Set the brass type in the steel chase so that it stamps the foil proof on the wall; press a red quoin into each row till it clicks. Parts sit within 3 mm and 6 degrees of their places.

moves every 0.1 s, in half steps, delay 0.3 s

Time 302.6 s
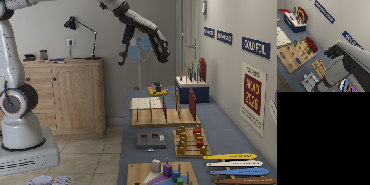C514 R502547579500600500593500536136t521485675i530648677m506649678r482650673l460647646e371494575

hold
Ri499500500m500497500
Ri497500500m500473498r500485502l500497502
Ri494500500m501438479r501441491l502469509
Ri493500499m502425446r502417458l509424494
Rm503448440r503433425l510416453
Rm502480460r501473440l505452435
Rr501495474l502489452
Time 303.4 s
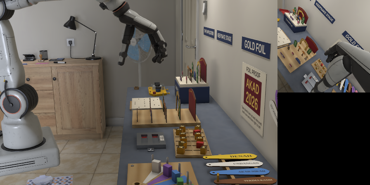C514 R502547579500600500593500536117t521484675i525648677m506597664r483603669l462623654e371494575

R500500500m500499492r501500497l500500484
Rm500500494r501500497l501500497
Rr501500497l501500497 B500497500
Rr500500497 B499490500
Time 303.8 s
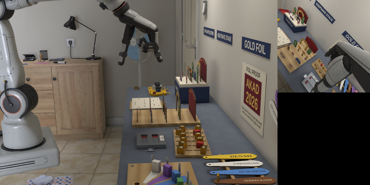C514 R502547579500600500593500536097t521484675i522643678m509562611r485556600l469555589e371494575

Rr500500497 B499480500
Rl500501499 B498470499
Rr500501498 B497460499
B496452499
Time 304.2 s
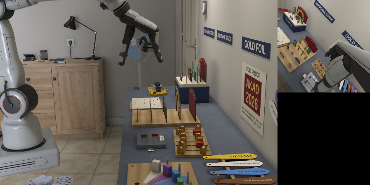C514 R503547577500600499593501536097t521484675i522643678m509562606r486556597l470555586e371494573

Rr500500499 B496445499
B496441499
B496437499
B496434499
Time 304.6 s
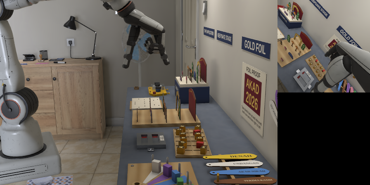C514 R508547559500600499594501535097t521484675i522643678m509562606r486557594l470556585e376494557

B496433499
B496433499
B495435499
B496439499
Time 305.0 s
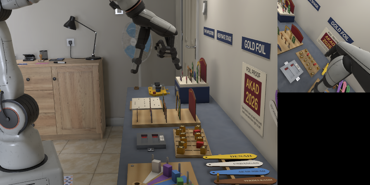C514 R516547532500600500594500535097t521484675i522643678m509562606r486557594l470556585e384494531

B496444499
B497450499
B497457499
B498466499
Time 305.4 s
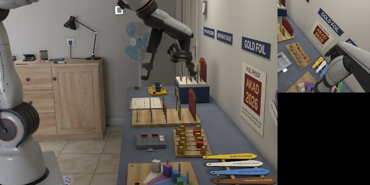C514 R525547504500600500594500535097t521484675i522643678m509562606r486557594l470556585e393494504

B498476500
B499486500
hold
hold
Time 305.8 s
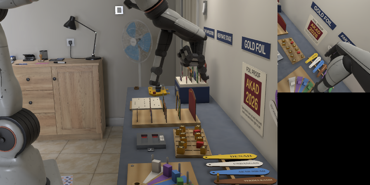C514 R530547487499600500594500535097t521484675i522643678m509562606r486557594l470556585e398494485

hold
hold
hold
R507512518498500501500t500504501i500498500
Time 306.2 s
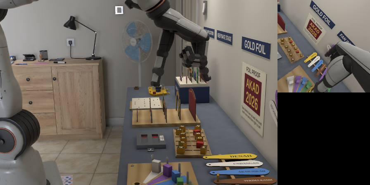C514 R530547485500600500594500535097t521484675i522643678m509562606r486557594l470556585e399494482

R515528540498502504500t500509501i500492500
R524546563500510506500t500514501i500492499
R533556577501516504500t500513500i500493498
R538566588501518502500t500512500i500492499
R539570593502516499500t500512500i500488500
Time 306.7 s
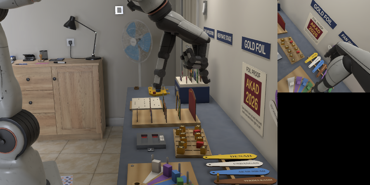C514 R532550489498600499594502534089t522489676i522638679m509562606r486557594l470556585e401494481

R536566592500512494500t500513500i500486500
R531560584501508492500t500512500i500486500
R524548566t500511500i500487500
R517532545502502493500t500510500i500488500
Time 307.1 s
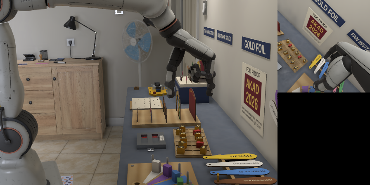C514 R540564507495600499597505522066t522506677i522625678m509562606r486557594l470556585e409494481

R508514522t500510500i500489500
Rt500509500i500496500
Rt500509500i500496500
Rt500502500i500496500m500500499l500500499
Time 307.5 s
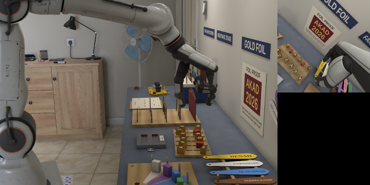C514 R546575522498600499598502519042t522521677i522607678m509562606r486557594l470556585e417494483

Rt501515497i502481496m500500496r500501497l500500497
Rt500501500i499500500m500501500r499500500l500499500
Rt501514497i501490498m500500499r500500498l500500499
R497498497t499495501i498508502m500500502r500500501l500500501
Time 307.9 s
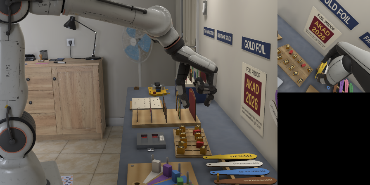C514 R546575523500600500598500518028t522531677i522601678m509562606r486557594l470556585e417494483

Rr500500501
Rl501500501
hold
hold
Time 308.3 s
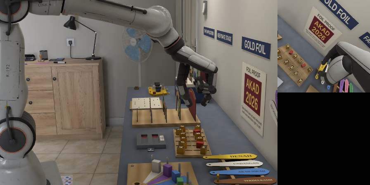C514 R546575523500600500598500518014t522541675i523592677m509562604r486557592l469556583e416494483

R499502498
R499516498e500518500
R499534498e500536500
R500546500e500544500
R500546500e500542500
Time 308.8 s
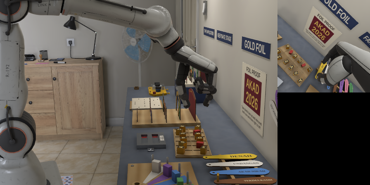C514 R546575523500600500598500518025t521534676i521599678m509562605r486557594l470556584e416494483

R499546498e500542500
R499538498e499542498
R499524498e497538500
hold
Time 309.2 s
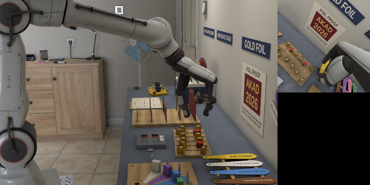C514 R546585523500600500598500518026t521534676i521599678m509562605r486557594l470556584e417502483

hold
hold
hold
hold
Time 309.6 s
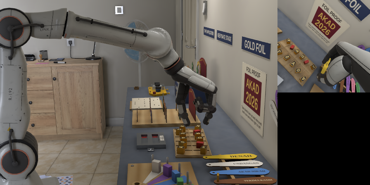C514 R546591523500600500598500518026t521534676i521599678m509562605r486557594l470556584e416510483

R491510521502502499500
R485524544502506499500
R477536566500512497500
R472542579500516494500t500503500i500497500
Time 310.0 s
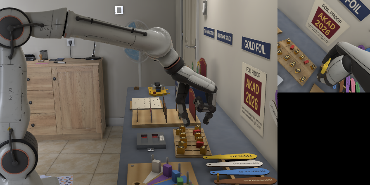C514 R546591523500600500598500518026t521534676i521599678m509562605r486557594l470556584e416509483

R470548583502518493500t500504499i500495499
R473554580500518494500t501518497i502483496m500500497r500500497l500500498
R481554555502514496500t500502500i500498500m500500501r500500501l500500501
R489550530t501508498i501491498m500500499r500500499l500500499
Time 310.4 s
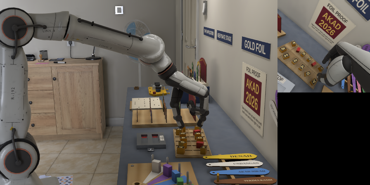C514 R542598536502600500599498510025t521534676i521598678m509562605r486557594l470556584e417509484

R495528510t500493502i499507502m500500502r500500501l500500501
hold
Rr500500501
hold
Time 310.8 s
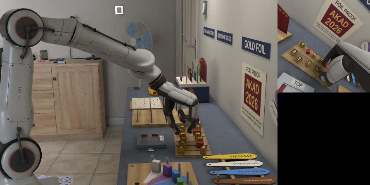C514 R538609548506600500600494501011t522543675i522589677m509562605r486557593l470556584e421510488

R500500500t500502500i500498500
R503506503t500506499i500496499m500500499r500500499l501500500
R504512507t500502500i500499500m499500500r500501500
R502516506t500505499i500496499m500500499r500500499l501500499
